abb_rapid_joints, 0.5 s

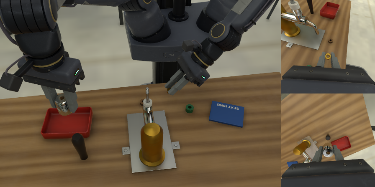R joints 36 50 69 43 -69 107 -154, 570 -426 227, 0 0 -100, -46 -89 0, 35. L joints -14 49 19 110 34 9 88, 405 -139 52, 9 -69 -72, -99 -13 0, 18. Torso joints 455. Camera 973 -305 658, -68 8 -73, 16 99 -4
T_ROB_R: MoveAbsJ [36.2,49.8,68.8,42.8,-69.1,107.1,-153.7], vmax, fine, tool0;
T_ROB_R: g_MoveTo 35.0;
T_ROB_L: MoveAbsJ [-13.7,48.9,19.1,110.3,33.7,8.6,88.5], vmax, fine, tool0;
T_ROB_L: g_MoveTo 18.1;
Set_torso [455.2];

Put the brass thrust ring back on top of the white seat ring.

T_ROB_R: MoveAbsJ [36.1,49.8,68.8,42.7,-69.2,107.1,-153.7], vmax, fine, tool0;
T_ROB_R: g_MoveTo 24.9;
T_ROB_L: MoveAbsJ [-34.3,40.0,1.9,96.8,28.9,24.0,112.9], vmax, fine, tool0;
T_ROB_L: g_MoveTo 12.1;
